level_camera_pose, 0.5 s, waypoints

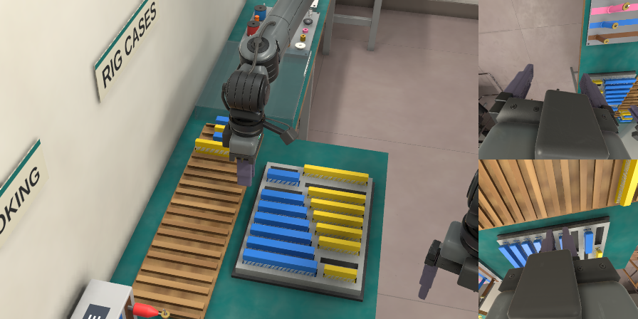R 21 864 963, 0 100 0, 22 0 97, 18. L 320 725 546, 0 100 0, -88 0 48, 94. Base. Camera 953, 1 65 76, 100 -1 0
R505716491500600500522500597018 L580681386500600500412500548094 B500500500

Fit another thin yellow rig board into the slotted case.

R493719527500600500522500597018
